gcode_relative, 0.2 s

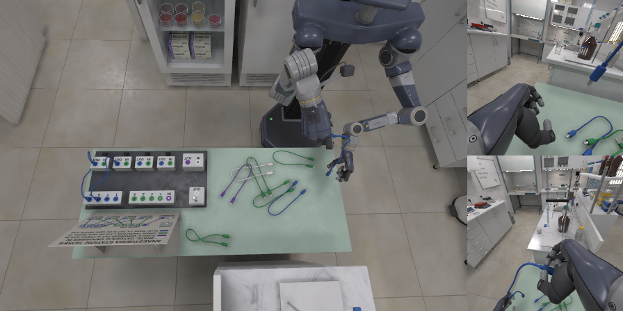R 596 -246 1323, 7 61 -79, 99 -11 0, 2, tips 18 34 106, 18 57 108, 7 45 62, -10 43 56, -22 42 51. L 579 -46 868, 45 -62 -64, -86 -48 -14, 17, tips 17 -25 107, 17 -69 108, 6 -44 74, -10 -40 66, -22 -39 59. Base. Camera 897 -564 1963, -36 4 -93, 1 100 4

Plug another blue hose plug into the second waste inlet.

T1 G91 G1 X0.6 Y0.3 Z8.4 A1.5 B-0.4 C-0.2 S0.0
T2 G91 G1 X0.0 Y0.0 Z0.0 A0.0 B0.0 C0.0 S16.5
